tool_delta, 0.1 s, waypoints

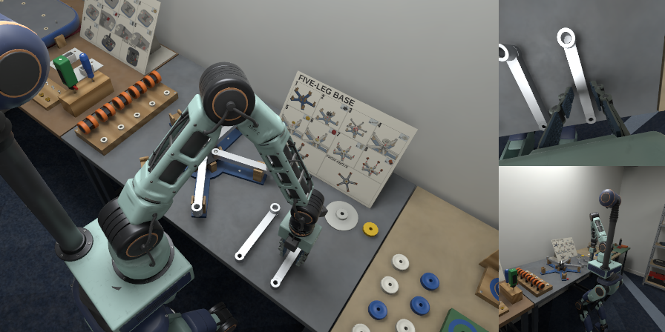R 165 1047 452, 0 100 0, 84 0 -55, 42. Base. Camera 1091, 3 80 59, 100 -4 0

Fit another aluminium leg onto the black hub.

R500500514500500500500 B500500500
